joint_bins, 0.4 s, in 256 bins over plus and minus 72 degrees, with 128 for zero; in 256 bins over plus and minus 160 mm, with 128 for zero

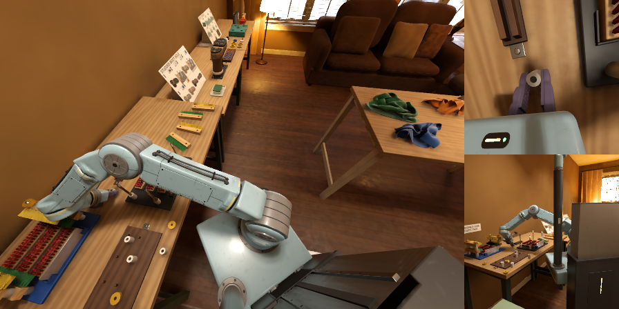R joints -42 65 33 71 -93 89 -73, 479 479 822, 43 -34 -84, -63 -78 -1, 18. Torso joints 488. Camera 4 150 1466, 52 -28 -81, -47 -88 0

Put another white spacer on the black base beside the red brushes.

128 127 128 128 129 129 127 0 128
